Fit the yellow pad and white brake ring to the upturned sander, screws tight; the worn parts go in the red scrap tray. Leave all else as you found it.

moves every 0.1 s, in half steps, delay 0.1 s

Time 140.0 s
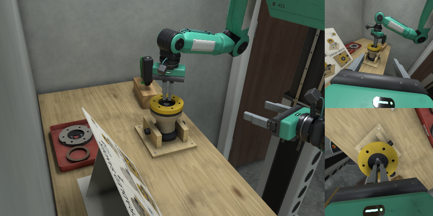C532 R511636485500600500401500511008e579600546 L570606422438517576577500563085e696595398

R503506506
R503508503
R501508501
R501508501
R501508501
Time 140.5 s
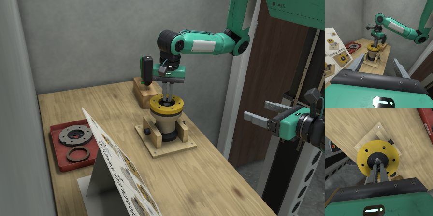C532 R511638486500600500401500511008e580599547 L570606422438517576577500563085e696595398

R501508501
R501504501
R501498501
hold
hold
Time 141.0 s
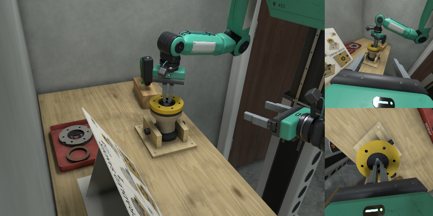C532 R511639486499600500401499511008e580599547 L570606422438517576577500563085e696595398

hold
hold
hold
R501498501500500500510
R501498501500500500506
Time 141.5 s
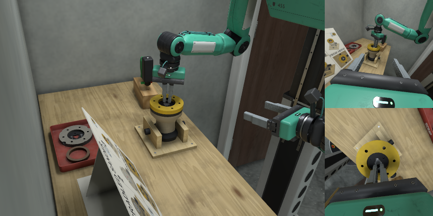C532 R511639486500600500401500511008e580599547 L570606422438517576577500563085e696595398

hold
hold
R500488500
R497468500
R477454499500492500500
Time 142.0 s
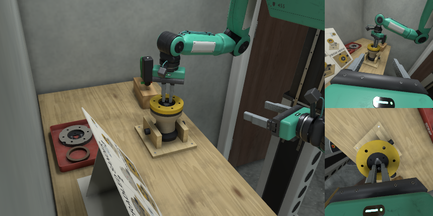C532 R511638486500600500401500511014e579600546 L570606422438517576577500563085e696595398

R446450495500478500500
R415462491500462500500e391496503
R397484489500448500500e374486508
R390508488500440500500
R390522488500436500500
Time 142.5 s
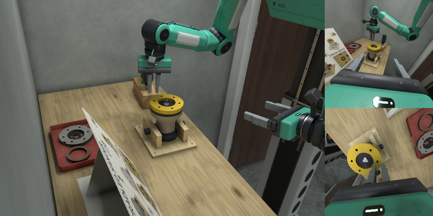C532 R492629484500600500402500480014e553598547 L570606422438517576577500563085e696595398

R393532488500436500500
R397542486500438500500
R399550488499438501500
R401554488499438501500
R403558489499438501500
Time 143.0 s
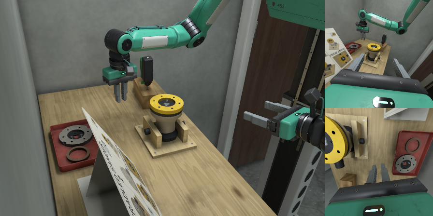C532 R464640480501600500428500430014e528590544 L570606422438517576577500563085e696595398

R404560488499438501500
R407562488500436503500
R410566488500436503500
R417568490500444503500
R428566490500458500500
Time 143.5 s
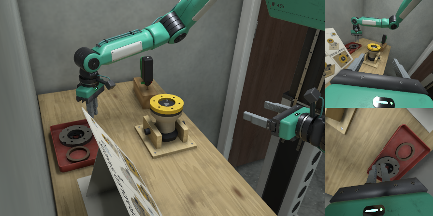C532 R439657477501600500476500403014e511583530 L570606422438517576577500563085e696595398

R452562493501474501500
R478556494500488503500
R497542497
R504520499
hold
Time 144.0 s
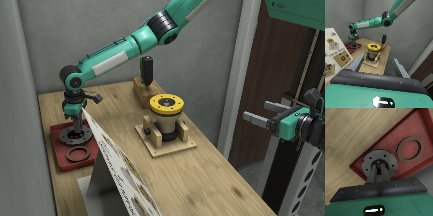C532 R430671476501600500493500400014e506581518 L570606422438517576577500563085e696595398

hold
R503498500
R503504500
R503514500
R503518500
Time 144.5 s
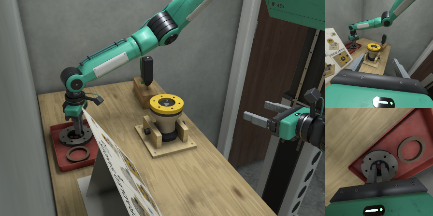C532 R430672476500600500492500400014e506581517 L570606422438517576577500563085e696595398

R504516499
R503510500
hold
hold
hold
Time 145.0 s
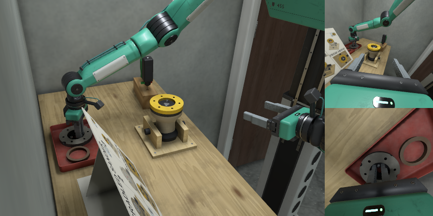C532 R430675476500600500493500400014e506581515 L570606422438517576577500563085e696595398

R503498500500500500486
hold
hold
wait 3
R503480500
R507460499
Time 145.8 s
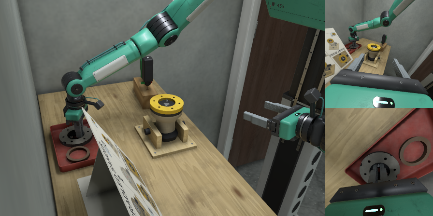C532 R430675476500600500493500400008e506581516 L570606422438517576577500563085e696595398

R527442502500504500500
R551434502500506500500
R571428505500512500500e535512585
R583428504499518499500
R590430503499520499500
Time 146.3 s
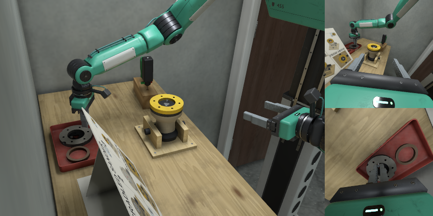C532 R441659476499600500486500401008e514584535 L570606422438517576577500563085e696595398

R593432503500520497500
R593434503501520499500
R595434505500520497500
R596436506499520499500
R599440506500520500500
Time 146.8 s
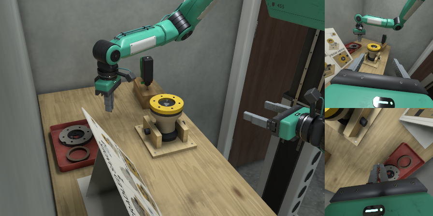C532 R461643477499600500470500405008e523586547 L570606422438517576577500563085e696595398

R600446505501520499500
R603450505500520497500
R606456505500520497500
R607466507500520500500
R610480507500520500500
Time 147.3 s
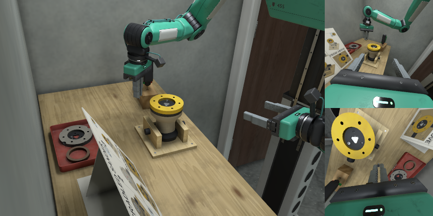C532 R490629479499600500452500412008e540589558 L570606422438517576577500563085e696595398

R610496507500520500500
R595516505500516497500
R572534504501510499500
R542544502500504500500
R520542501e519498509
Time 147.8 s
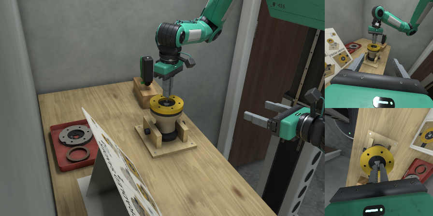C532 R513632480500600501441500419008e556591561 L570606422438517576577500563085e696595398

R507526502
hold
R501500501
hold
hold
hold
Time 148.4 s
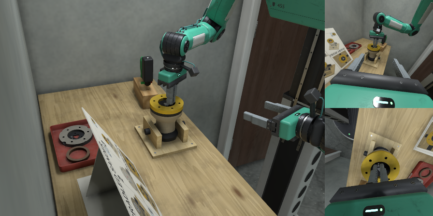C532 R514637480499600500441500419008e557591562 L570606422438517576577500563085e696595398

R500500500
R499504499
R499508499
R500508500
R501508501
R501510501
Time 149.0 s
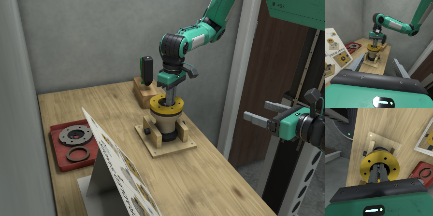C532 R513639480500600500441500419008e557591562 L570606422438517576577500563085e696595398

R501508501
R501498501
hold
hold
hold
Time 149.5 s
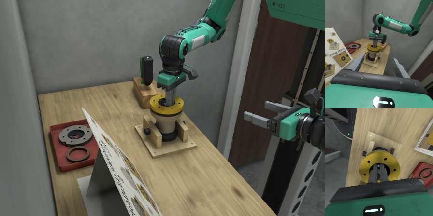C532 R513639480500600500441500419008e557591562 L570606422438517576577500563085e696595398

hold
hold
R501498501500500500510
R501498501500500500506
hold
hold
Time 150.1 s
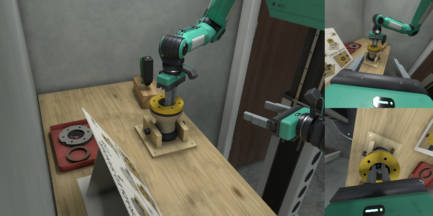C532 R513639480500600500441500419014e557591562 L570606422438517576577500563085e696595398

hold
R501484501
R497464500
R470452498500490500500
R442452497500480500500
R414466496500464500500
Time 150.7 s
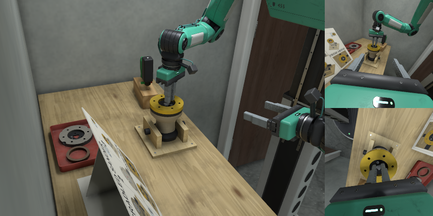C532 R509632480499600500445500417014e550590561 L570606422438517576577500563085e696595398

R398484494500452500500
R391504492500446500500
R393516493500444500500
R396526493500444500500
R398532494500444500500
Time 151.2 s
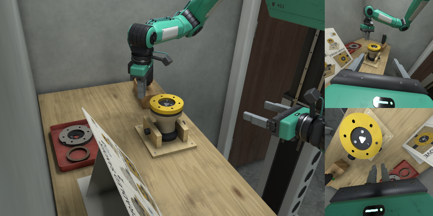C532 R482632478500600500486500401014e527583557 L570606422438517576577500563085e696595398

R398538494500444500500
R398544494499444501500
R401548494499444501500
R404550494500444503500
R407552494500442503500
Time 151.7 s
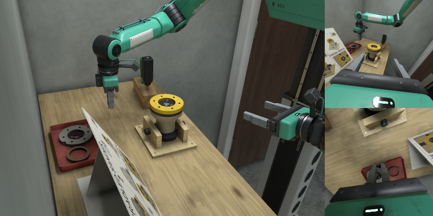C532 R455643476501600500536500407014e512578547 L570606422438517576577500563085e696595398

R407556494501442501500
R408558492500444500500
R411560493499446501500
R422560493500456503500
R438558495500472503500
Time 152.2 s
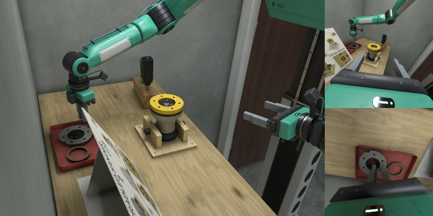C532 R431659474501600500576499436014e501575526 L570606422438517576577500563085e696595398

R463552496500486503500
R487546498500494503500
R503532500
R506512500501500501500
hold
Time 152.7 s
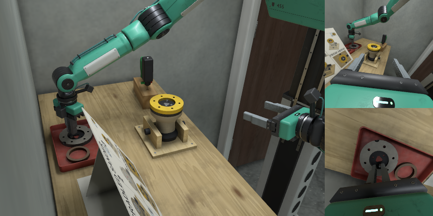C532 R424671474500600500582499443014e498574513 L570606422438517576577500563085e696595398

hold
hold
hold
R504508496
R504518496
R504520496
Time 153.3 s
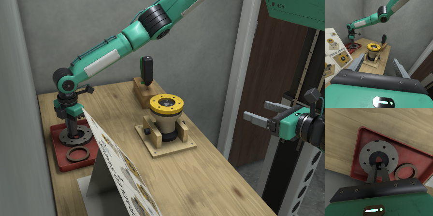C532 R425672473500600500582500443014e498574510 L570606422438517576577500563085e696595398

R501512499
R503506500
hold
hold
R503496500499500501486
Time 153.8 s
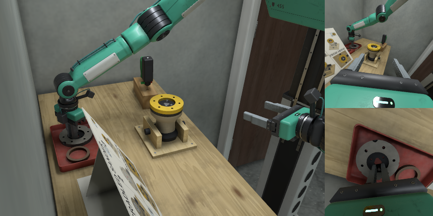C532 R425675472500600500582500443014e498574507 L570606422438517576577500563085e696595398

hold
hold
hold
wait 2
R503480500
R507462502
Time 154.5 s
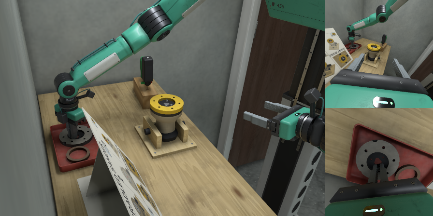C532 R425675472500600499582500443008e499575509 L570606422438517576577500563085e696595398

R523442504500502500500
R544430503500506500500
R565422505500512500500
R579424506500518497500e523498598
R589430507500520497500e525496589
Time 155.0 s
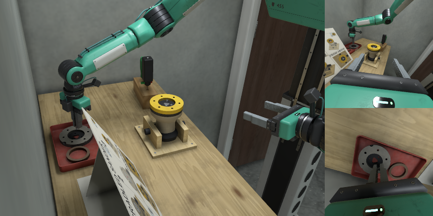C532 R432661473499600500580501440008e503577528 L570606422438517576577500563085e696595398

R595436508500520497500e528496580
R597442508499522499500
R600446508499522499500
R604450509499522499500
R606454511500520497500
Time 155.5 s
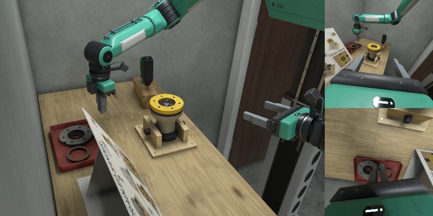C532 R455644476499600500567501426008e510575550 L570606422438517576577500563085e696595398

R607460512500520497500
R609464511500522497500
R609468511499522499500
R609470511500520500500
R609476511501520499500
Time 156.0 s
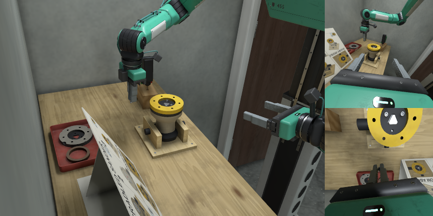C532 R485634479499600500551500414008e522574566 L570606422438517576577500563085e696595398

R604484509501518499500
R585496509500512497500
R562508505499506499500
R534522504
R515532502
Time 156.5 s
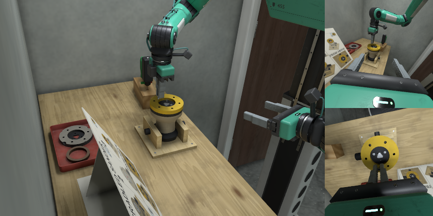C532 R505632481500600500541500409008e530575570 L570606422438517576577500563085e696595398

R507524502
R503508500
hold
hold
hold
R500500497
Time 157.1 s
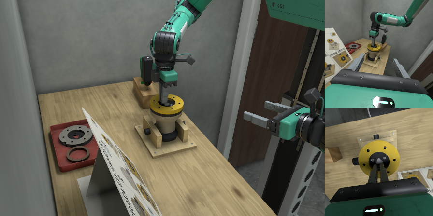C532 R507636481500600500541500409008e532576571 L570606422438517576577500563085e696595398

R500502494
R502504496
R503506497
R503508500
R503508500
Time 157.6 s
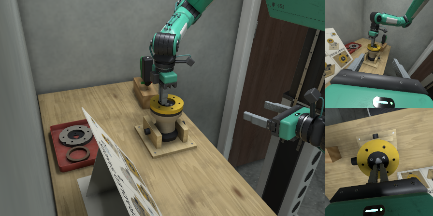C532 R506638480500600500541500409008e532577569 L570606422438517576577500563085e696595398

R501508501
R501508501
hold
R501498501
hold
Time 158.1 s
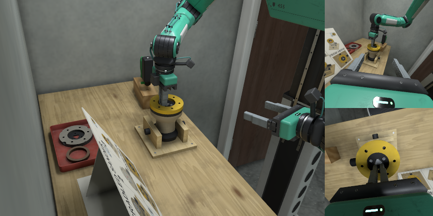C532 R507639480500600500541500409008e532577569 L570606422438517576577500563085e696595398

hold
hold
hold
hold
R500498500500500500510
R500498500500502500505
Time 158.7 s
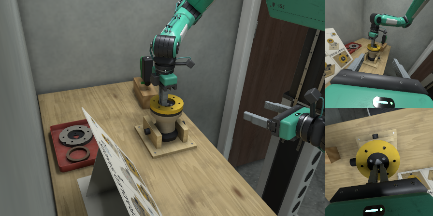C532 R507639480500600500541500409008e532577569 L570606422438517576577500563085e696595398

hold
hold
R504492502
R503474503
R498456513501506501540
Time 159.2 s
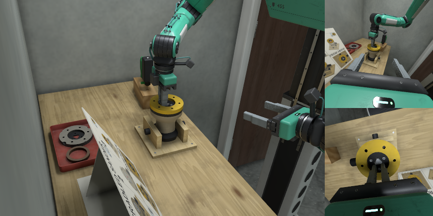C532 R506638480500600500540500408013e532577570 L570606422438517576577500563085e696595398

R493444534501522501540
R490444553500538500540
R486452567500550500523
R486460570500556500500
R485464572500558500500
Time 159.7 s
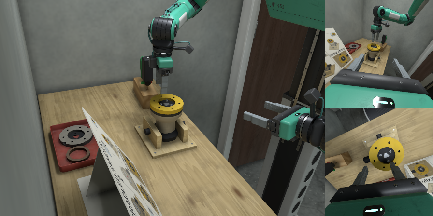C532 R504625492500600500512500401072e536568581 L570606422438517576577500563085e696595398

R482466572500558500500e549478541
R482470572501558501500e557486535
R483472573503558500500e561492528
R485472574500558500500
R483474576500558500500
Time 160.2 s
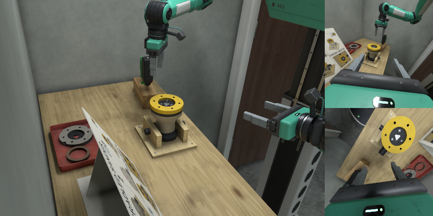C532 R499617511500600500460500408072e551564590 L570606422438517576577500563085e696595398

R483476576501558501500
R482476574503558500500
R482478577503558500500
R482482577501556501500
R482486577501556501500
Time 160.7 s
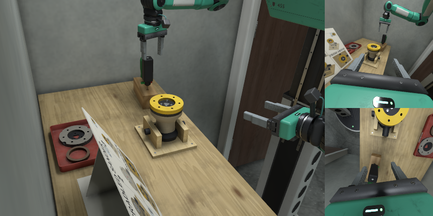C532 R494611532500600500419500441072e566566591 L570606422438517576577500563085e696595398

R483494570501548501500
R485508557501534501500
R491522541503518500500
R495534521
R500534506500502500500
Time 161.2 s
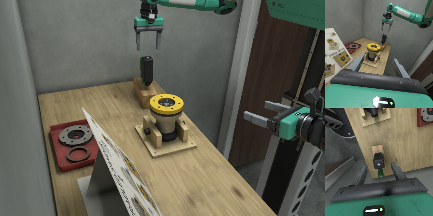C532 R490613547500600500405500470072e572569589 L570606422438517576577500563085e696595398

R501520499
hold
hold
R504514507501498501500e505494506
R505532514501496501500
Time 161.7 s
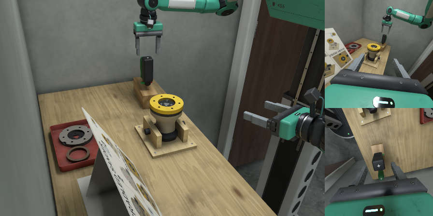C532 R490618547500600500405500470072e573569589 L570606422438517576577500563085e696595398

R507548513501496501500
R504554504
R501560501
R501558499
R503550500
